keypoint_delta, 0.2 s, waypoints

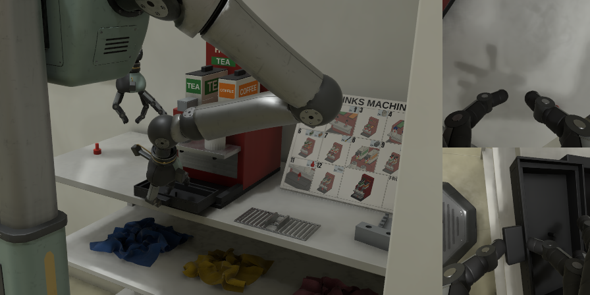R -141 531 1258, -9 87 48, 50 -38 78, 21, tips 0 -20 143, 23 78 145, 0 19 145, -23 78 145. L -274 424 1629, -1 100 -2, -99 -1 -14, 19, tips 0 20 145, 23 -102 130, 0 -17 146, -23 -102 129. Base. Camera 576, 0 30 95, 100 -2 0

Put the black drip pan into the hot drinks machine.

R501499509509495511495507488t500529486i500500500m500454467r500500500 L500500500505500501496500500t500500500i500500500m500500500r500500500 B500500500
